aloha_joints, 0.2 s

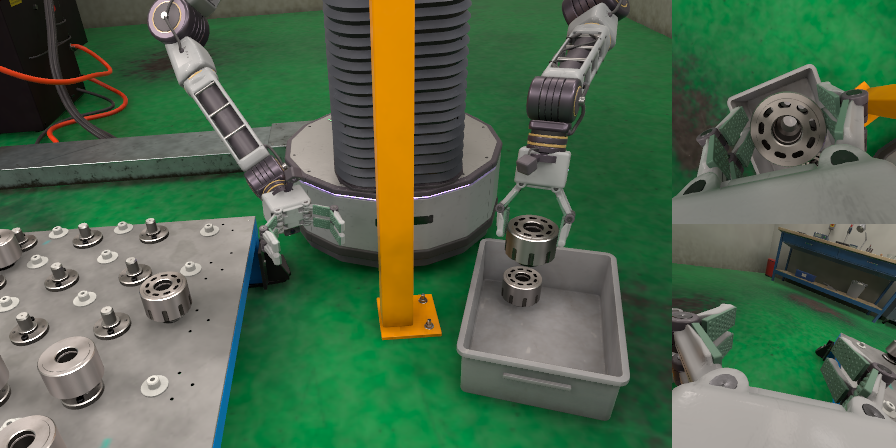R joints 22 43 -70 77 -103 -34 -25, 610 -206 343, 91 39 -13, 39 -92 0, 112. L joints 26 31 -45 83 37 -64 8, 618 183 338, 31 -15 -94, -44 -90 0, 87. Torso joints 18. Camera 1443 -143 901, -85 -2 -53, 2 100 -7
[0.458, 0.535, -0.780, 1.455, 0.643, -1.115, 0.137, 0.78, 0.379, 0.751, -1.223, 1.339, -1.797, -0.601, -0.432, 1.00, 0.018]

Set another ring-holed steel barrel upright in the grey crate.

[0.373, 0.608, -0.737, 1.517, 0.616, -1.100, 0.236, 0.70, 0.278, 0.752, -1.108, 1.376, -1.628, -0.651, -0.607, 1.00, 0.018]
